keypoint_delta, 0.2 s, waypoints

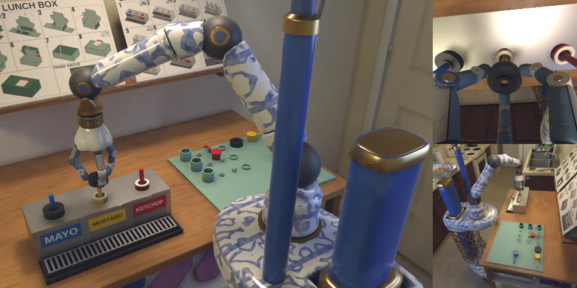R -295 599 928, 0 100 0, 100 0 -4, 47, tips 0 -32 146, 27 16 146, -28 15 146. Base. Camera 790, 1 47 88, 100 -2 0

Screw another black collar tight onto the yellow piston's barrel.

R496514507516501500486501501t500508497i489494496m510494496 B500500500
